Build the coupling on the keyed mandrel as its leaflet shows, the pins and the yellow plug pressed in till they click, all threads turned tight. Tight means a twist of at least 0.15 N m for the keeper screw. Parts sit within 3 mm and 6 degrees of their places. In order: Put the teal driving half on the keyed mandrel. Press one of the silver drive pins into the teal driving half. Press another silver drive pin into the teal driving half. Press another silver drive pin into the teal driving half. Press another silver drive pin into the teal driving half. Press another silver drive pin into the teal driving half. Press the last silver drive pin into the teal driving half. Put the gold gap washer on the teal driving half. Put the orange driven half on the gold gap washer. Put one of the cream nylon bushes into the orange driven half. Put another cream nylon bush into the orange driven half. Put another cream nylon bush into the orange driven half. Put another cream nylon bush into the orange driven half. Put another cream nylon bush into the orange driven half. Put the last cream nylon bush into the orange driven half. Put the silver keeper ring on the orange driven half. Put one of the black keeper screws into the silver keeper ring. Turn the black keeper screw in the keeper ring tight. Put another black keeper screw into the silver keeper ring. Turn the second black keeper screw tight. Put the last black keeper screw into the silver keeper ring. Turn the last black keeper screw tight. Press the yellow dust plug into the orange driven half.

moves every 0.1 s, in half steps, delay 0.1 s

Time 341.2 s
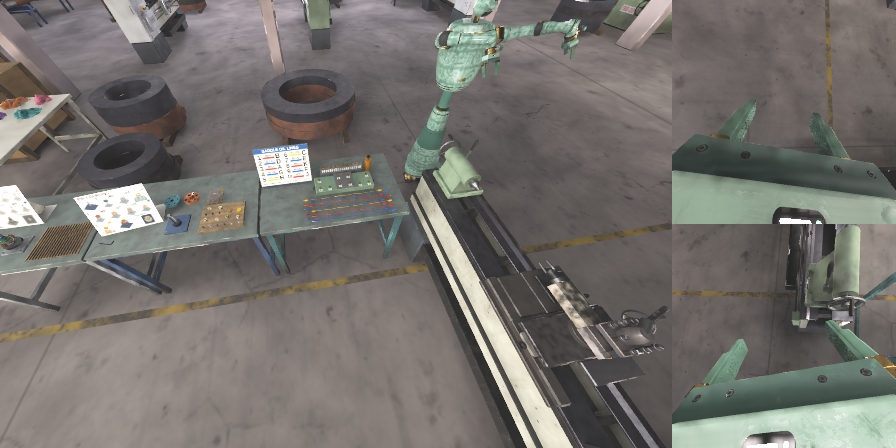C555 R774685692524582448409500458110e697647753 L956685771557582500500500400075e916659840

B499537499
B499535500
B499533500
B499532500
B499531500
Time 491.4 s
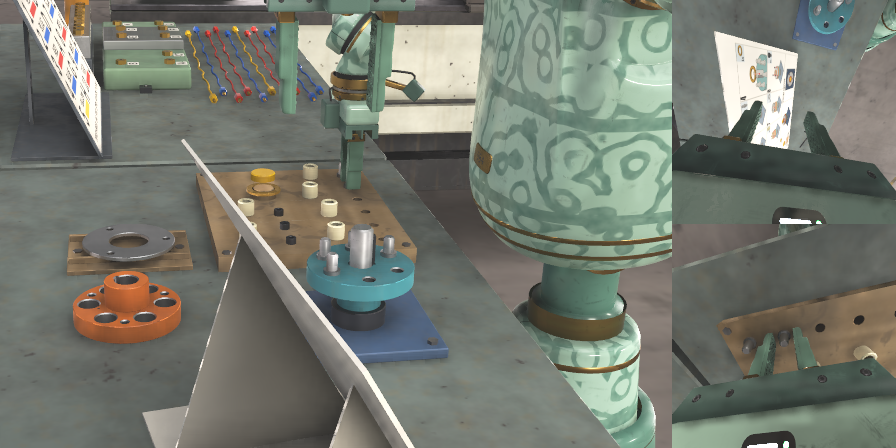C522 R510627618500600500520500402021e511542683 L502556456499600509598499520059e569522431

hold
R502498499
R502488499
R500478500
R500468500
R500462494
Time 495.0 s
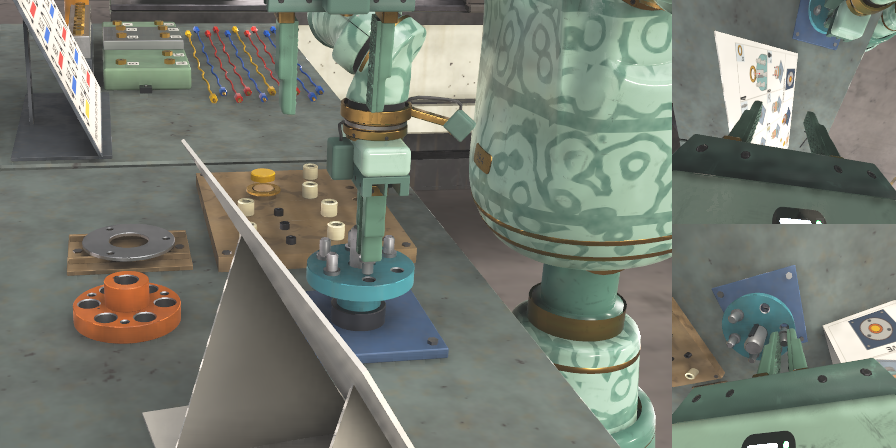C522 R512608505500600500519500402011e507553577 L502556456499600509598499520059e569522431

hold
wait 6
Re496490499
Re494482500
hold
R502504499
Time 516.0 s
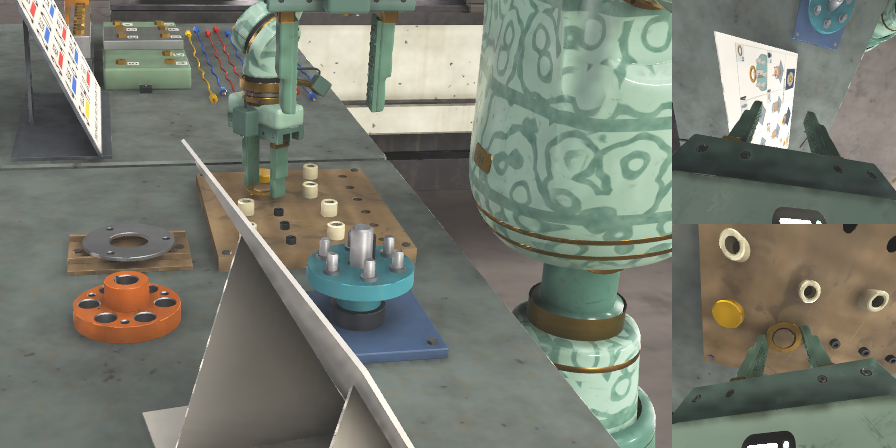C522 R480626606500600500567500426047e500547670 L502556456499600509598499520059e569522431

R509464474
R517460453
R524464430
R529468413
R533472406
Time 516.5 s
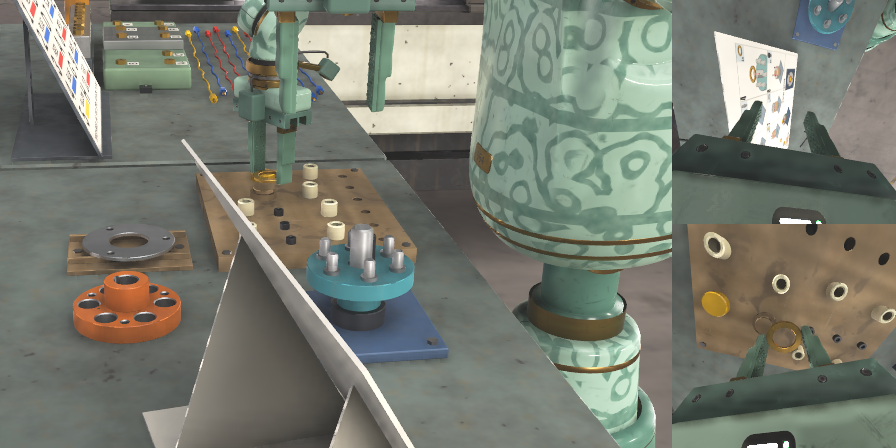C522 R483618596500600500567500426047e496544664 L502556456499600509598499520059e569522431

R533474406
R533474406
R533474406
R533472406
R535472405
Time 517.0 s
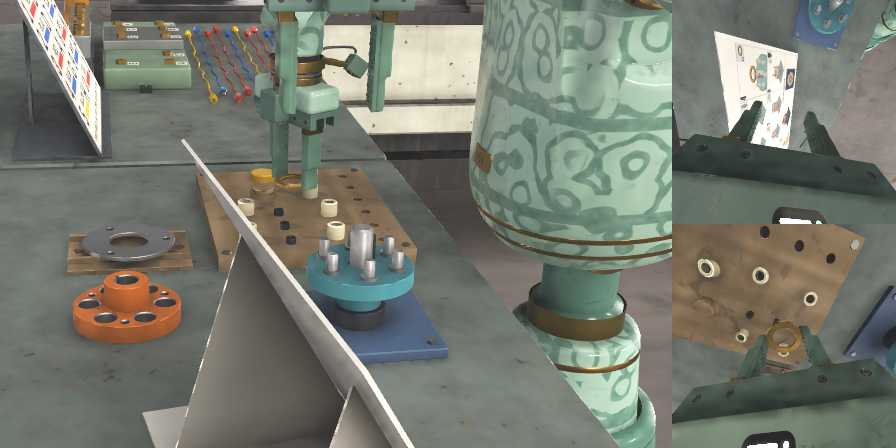C522 R492611570500600501567500426047e488545641 L502556456499600509598499520059e569522431

R535474405
R533474406498500501500
R533472406
R533474406
R533478406
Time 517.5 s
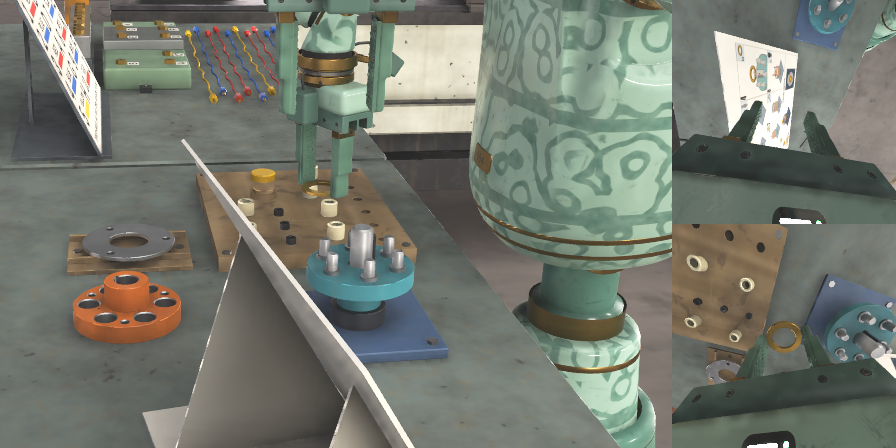C522 R501604545500600501567500425047e487543615 L502556456499600509598499520059e569522431

R533482406
R533490410
R529496420
R521502441
R513506462
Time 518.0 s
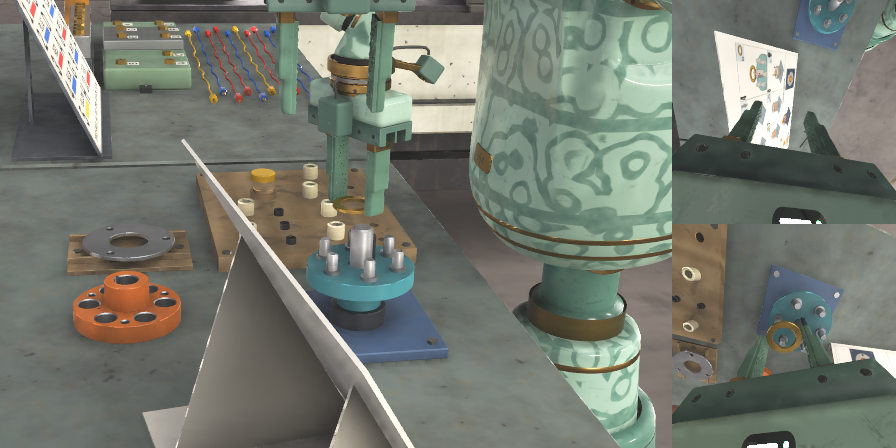C522 R510600520500600501567500425047e495541590 L502556456499600509598499520059e569522431

R505506484
hold
hold
hold
hold
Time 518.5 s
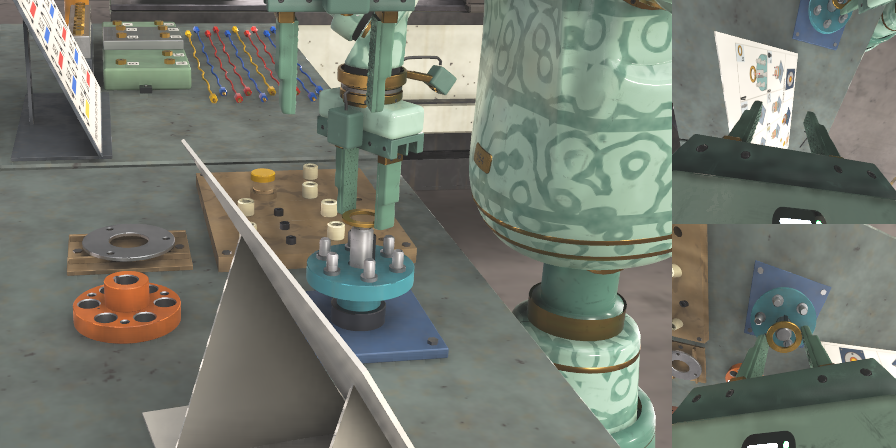C522 R511602515500600500567500426047e497541585 L502556456499600509598499520059e569522431

R501504502500504500500
R501508502498506501500
R501510502e499518504
R501510502500502500500
R500510500
R500510500
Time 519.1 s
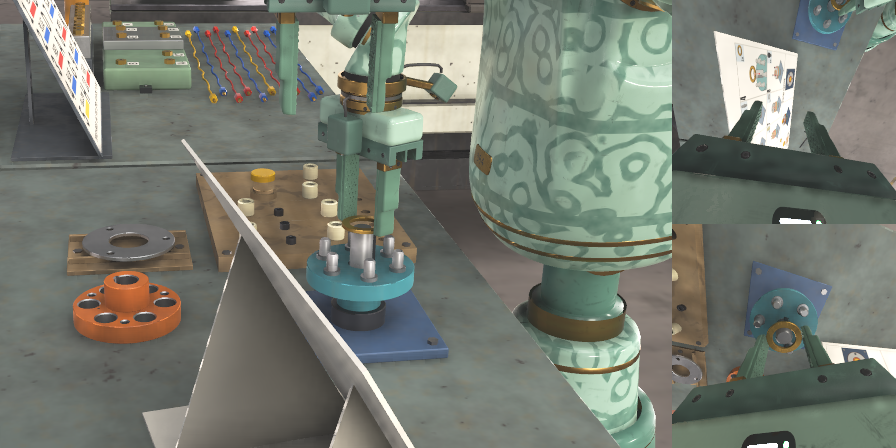C522 R511604515500600499564500424047e497544586 L502557456499600509598499520059e569522431

R501512502
R501512502
R500510500
R500510500
R500510500
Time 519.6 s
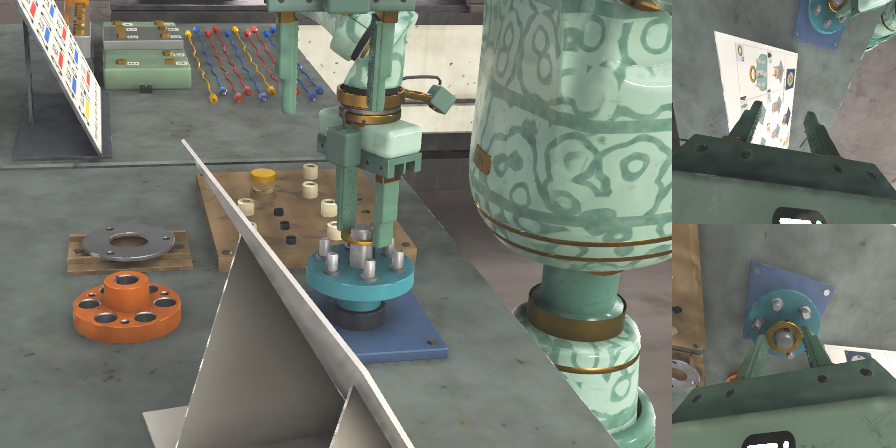C522 R511607515500600500564500423047e498546586 L502556456499600509598499520059e569522431

R500510500
R503510501
R503510501
R500510500
R500510500
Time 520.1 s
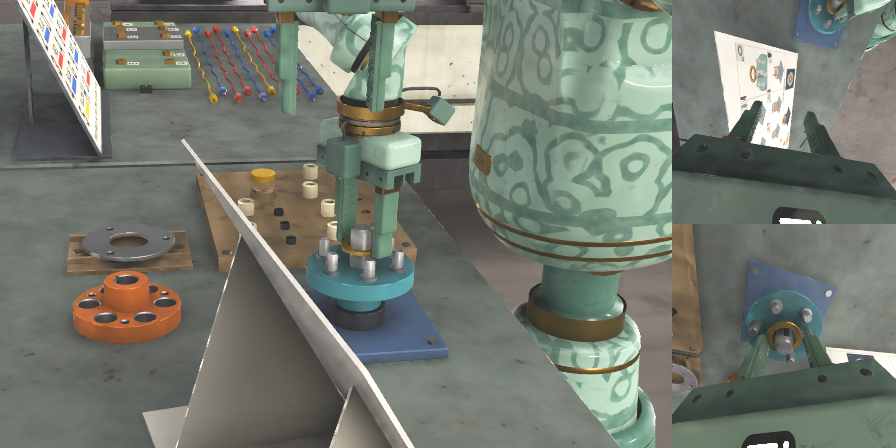C522 R511610515500600500564500423047e498548586 L502556456499600509598499520059e569522431

R501510502
R501510502
R500510500
R502510499
R502508499
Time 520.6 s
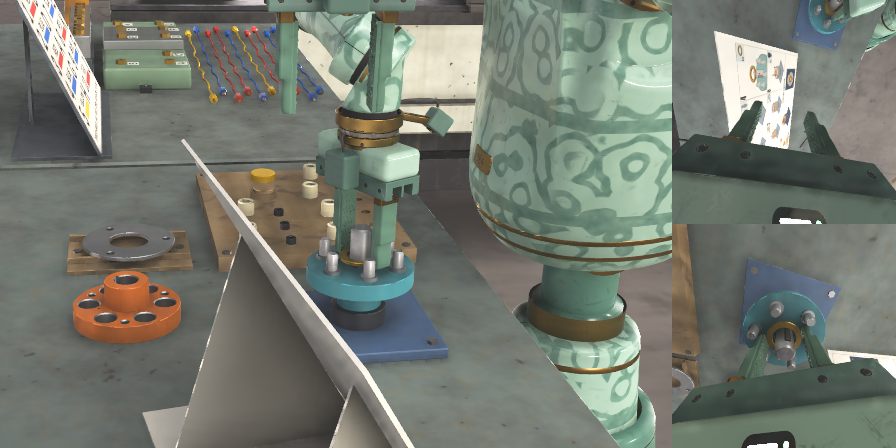C522 R511613515500600500564500423047e499549586 L502556456499600509598499520059e569522431

hold
hold
R501500502500500500510 L493508519500500500509
R501498502500500500506 L483516539498498501500
R501480502 L472528563
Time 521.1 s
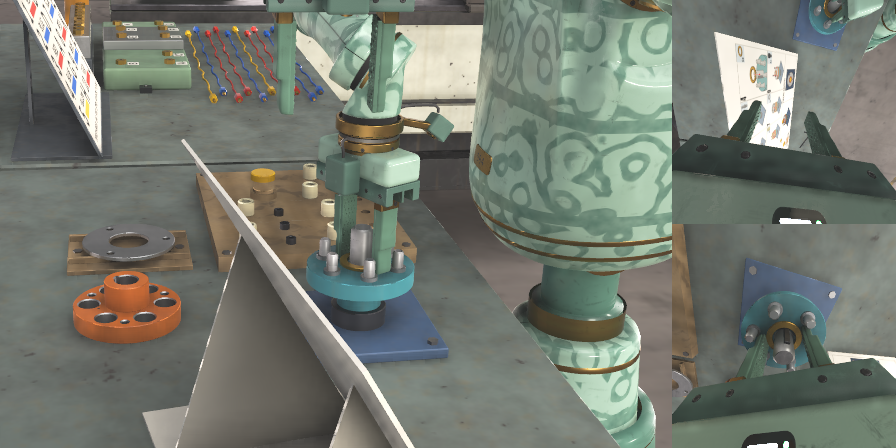C522 R511614515500600500564500423048e499550586 L502557457499600509598499520068e568522431

R500460500 L462538579497498499500
R500444500 L455544585497496499500
R499440503 L452548582498496501500
R499456511 L449554579498498501500
R499476523500500500481 L447558577498498501500
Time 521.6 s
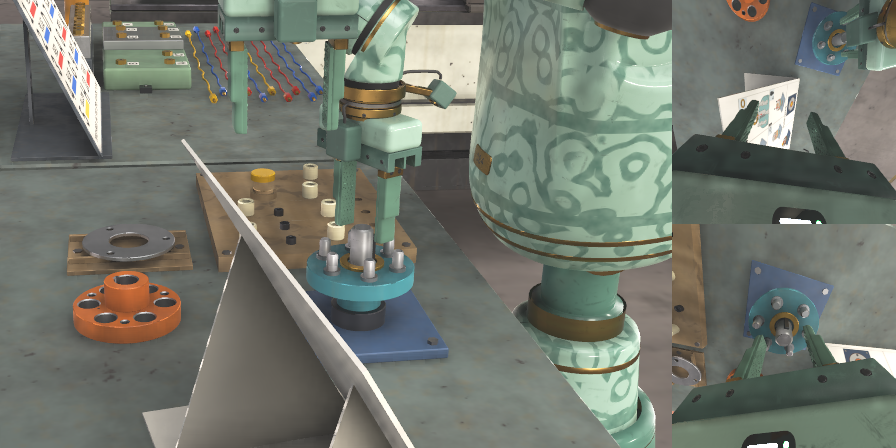C522 R511604515500600499564500423053e497543586 L491568476500600507597498523068e552524436

R495492550 L444560574498496501500
R492502574 L442562569496496501500
R490512589501498497500 L441566565
R489522593e474520586 L439568561499498503500
R489534593502498499500e481526588 L438570555499496503500
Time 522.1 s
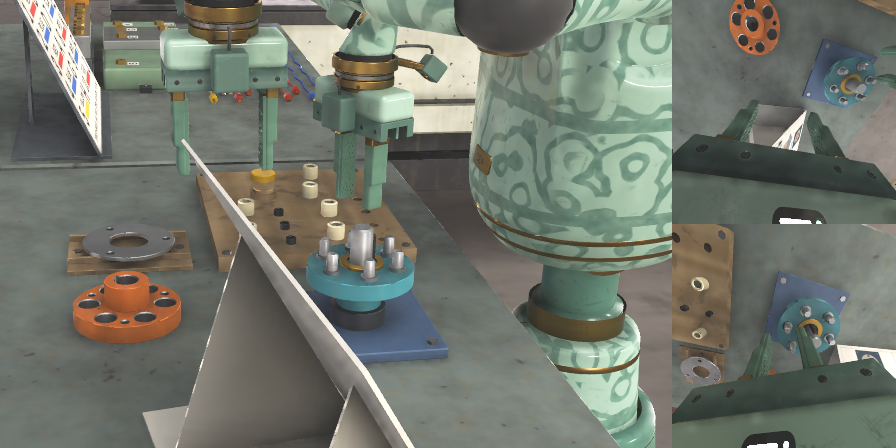C522 R509602530500600499565499424034e490542600 L476584495501600504597498525068e532531449

R489542593 L437570553497496503500
R491544593 L436572549496498501500
R491544593502498499500 L435574546498498501500
R491544587 L437574541499498503500
R492542580 L442570537497498503500
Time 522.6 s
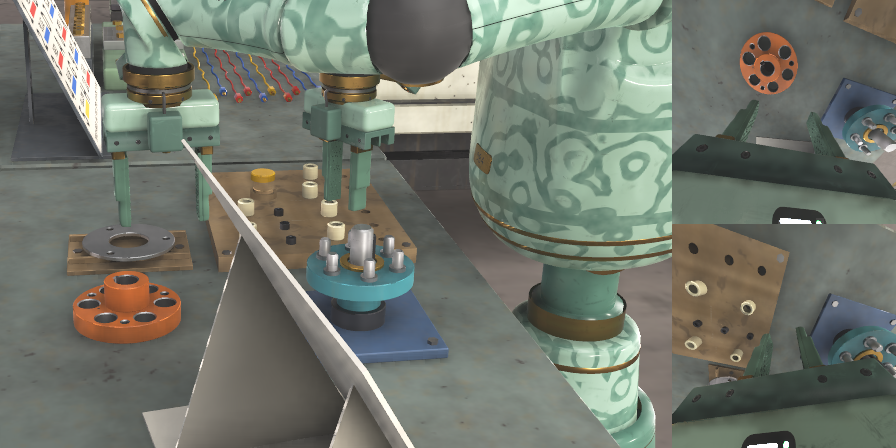C522 R506612555500600500566500425034e487548624 L459604509502600502596498528068e518542469

R494532561 L456556526
R498524540 L470538518499498503500
R500512519 L485518505
L496506499
hold
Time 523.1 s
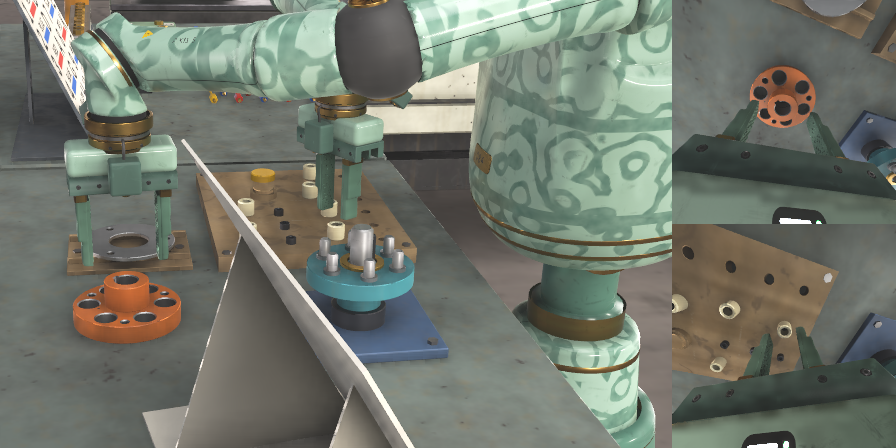C522 R505620569500600500566500425034e489551638 L448617516501600500596499529068e512549486

hold
L503514497
L505528494501498502500
L503538495
L501542497
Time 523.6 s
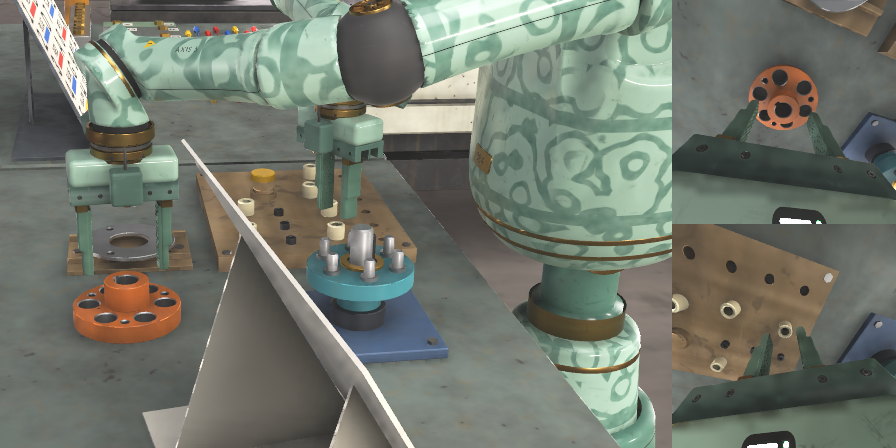C522 R505620569500600500566500425034e489551638 L449620515500600500595500530068e513551485

L500536500
L501522502
L502510499
L501502497498500501460
L500498500500500500460
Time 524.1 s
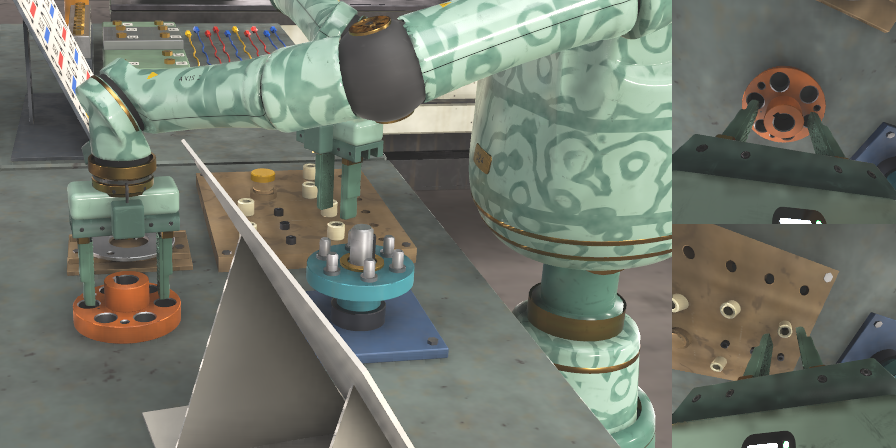C522 R505620569500600500566500425034e489551638 L449628515500600500595500530068e513555488

L501498502500500500460
L501498502500500500490
L501498502500500500490
L501496502500500500490
L501492502
L504482501500506500500
L513468500500514500500
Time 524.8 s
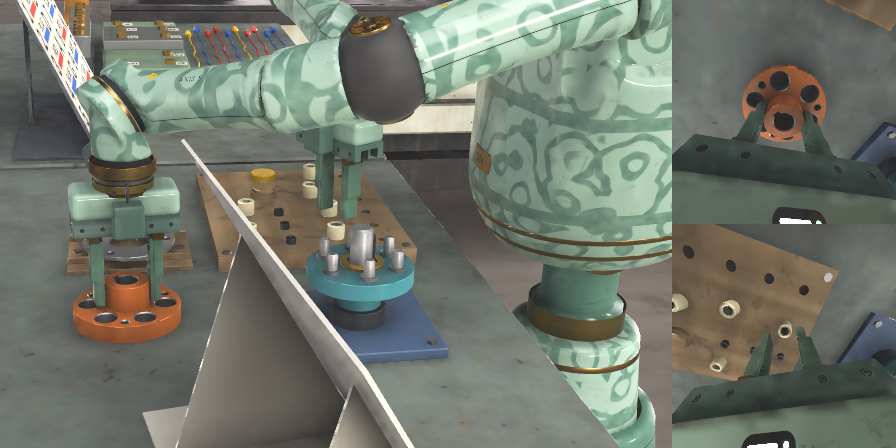C522 R505620569500600500566500425034e489551638 L449628514500600500595500530048e513555488

L525450500501528502500
L540440500501544502500e513470440
L556426497500562500500e518468431
R503500501 L566424498500576500500e524470430
L573428500501586502500e527474433
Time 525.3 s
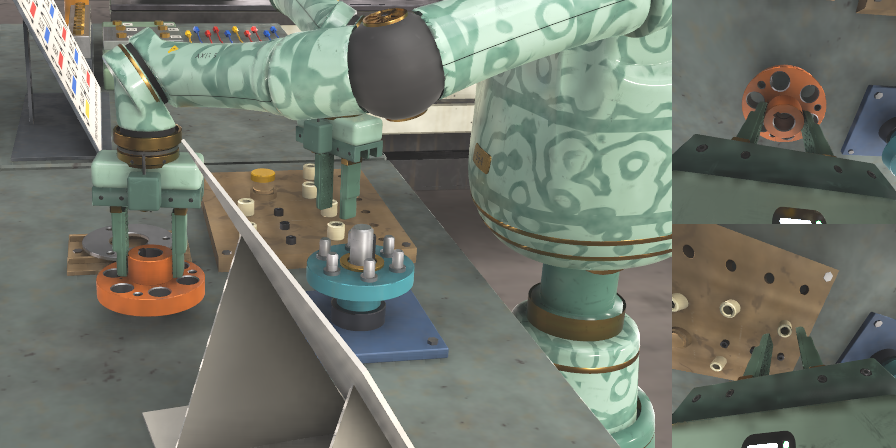C522 R505620569501600500566500425034e489551638 L457618514500600500600500497048e517550475

L580432500500592500500e531476438
L584432499500594500500e531474444
L582434500500594500500e531476451
L582440500500596500500e530480455
L582446500500596500500e531486459
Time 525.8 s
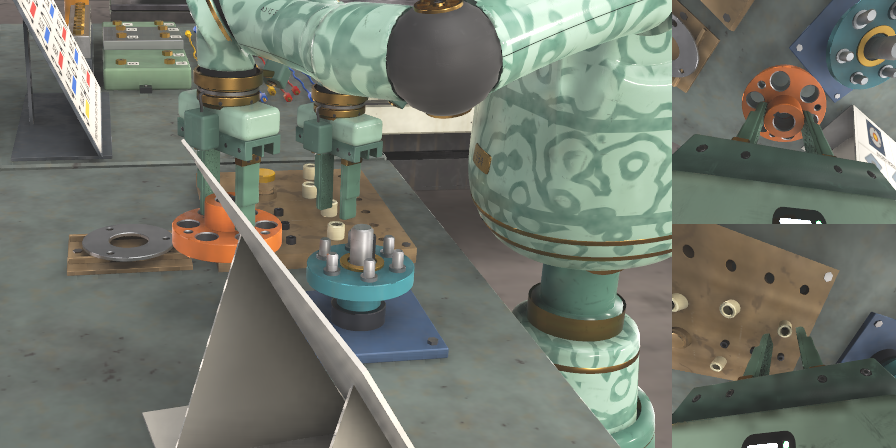C522 R505620569501600500566500425034e489551638 L478602514500600500564500423048e525545459

L584456499500594500500e531490465
L584466499500594500500e530496470
L582480500500592500500e531506471
L575488499500586500500e528508476
L565494501499574498500e522508483
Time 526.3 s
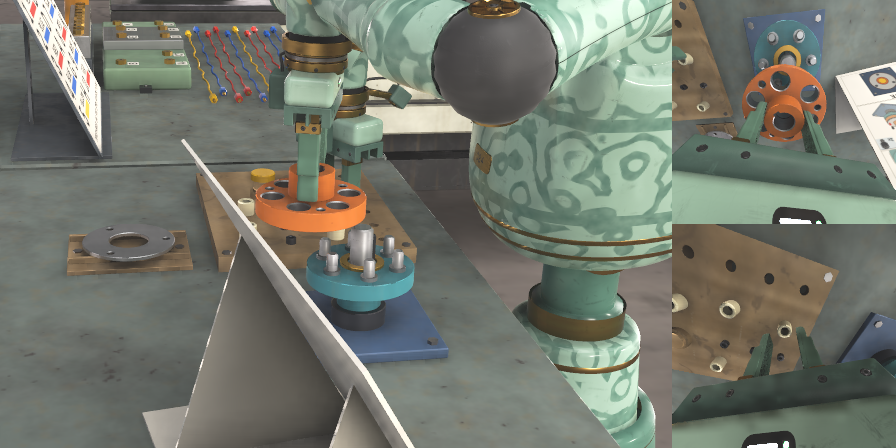C522 R505620569501600500566500425034e489551638 L502594514500600500474500404047e535545449

L551496501499560498500e518506484
L536496501500540500500e513506489
L521494502500524500500e507504496
L511494501500512500500e503500497
Le501496497
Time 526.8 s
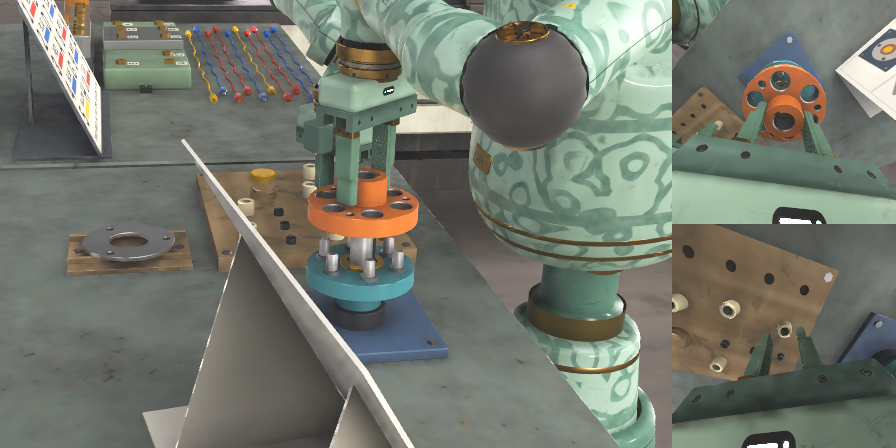C522 R505620569500600500566500425034e489551638 L512595514501600500437500422047e538548447

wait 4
L503490501
hold
hold
L503490501
hold
hold
L501494502
L501498502
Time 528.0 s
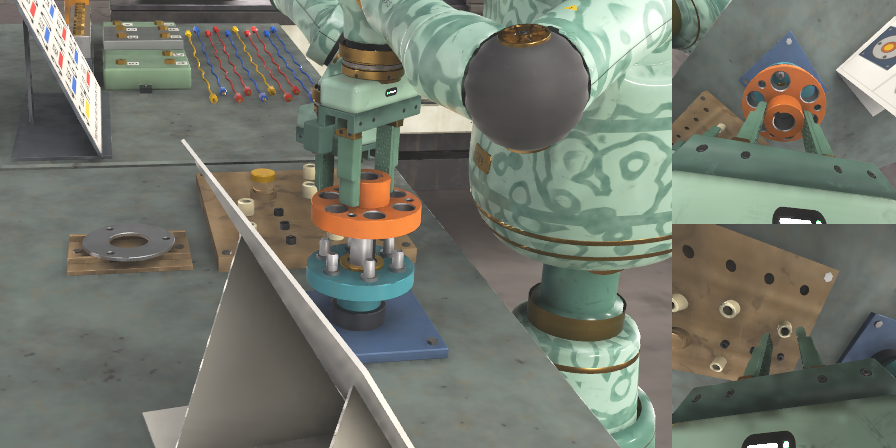C522 R505620569500600500566500425034e489551638 L513595514500600500437500423047e538548447

L501500502502498499500
L500502500
L500502500501498502500
L503502501
L503502501
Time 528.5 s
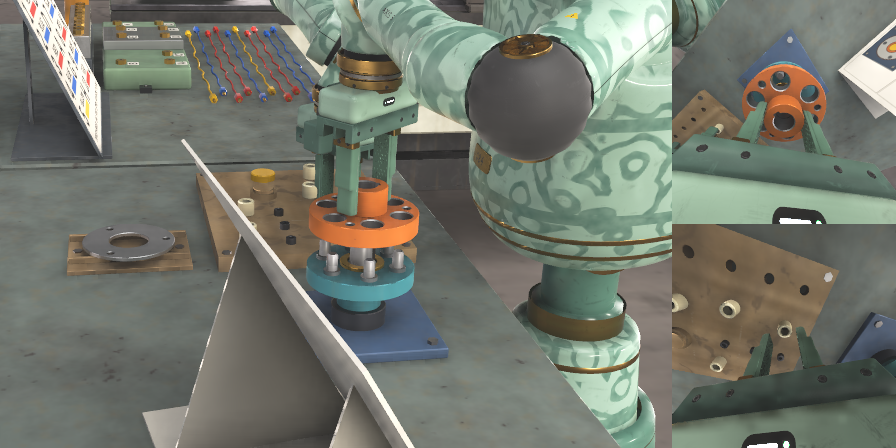C522 R505620569500600500566500425034e489551638 L512598514500600501438501422047e539550447

L502502499
L504502499
L502502499
L502502499
L502502499
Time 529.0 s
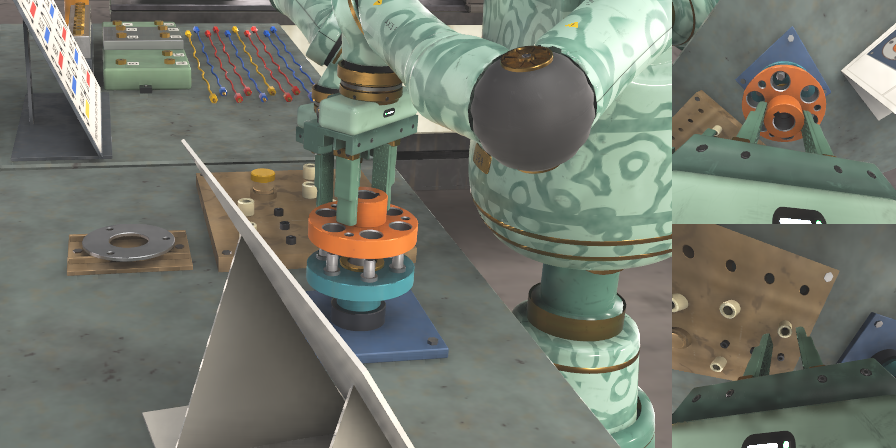C522 R505620569500600500566500425034e489551638 L512601514500600501438501422047e540552447

L502502499
L504502499
L504502499
L502504499
L502504499
